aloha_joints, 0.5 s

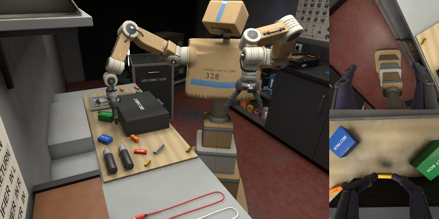R joints -27 130 -20 100 -31 26 -88, 290 -573 67, 0 2 -100, -89 -45 -1, 30, tips 0 -22 145, 0 25 146. L joints 133 -6 -119 76 -67 48 -99, 405 59 228, 0 0 -100, 0 -100 0, 126, tips 0 75 146, 0 -74 147. Torso joints 510. Base. Camera 1357 -148 686, -89 -13 -45, -14 99 -1
[2.313, -0.111, -2.077, 1.329, -1.177, 0.833, -1.721, 1.00, 0.000, 0.075, 0.146, 0.000, -0.074, 0.147, -0.479, 2.267, -0.345, 1.749, -0.543, 0.461, -1.537, 0.24, 0.000, -0.022, 0.145, 0.000, 0.025, 0.146, 0.510, 0.000, 0.000, 0.000]

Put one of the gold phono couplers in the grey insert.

[2.313, -0.111, -2.075, 1.331, -1.177, 0.832, -1.720, 1.00, 0.000, 0.075, 0.146, 0.000, -0.074, 0.147, -0.436, 2.259, -0.388, 1.731, -0.568, 0.486, -1.510, 0.13, 0.000, -0.008, 0.140, 0.000, 0.003, 0.138, 0.510, 0.000, 0.000, 0.000]
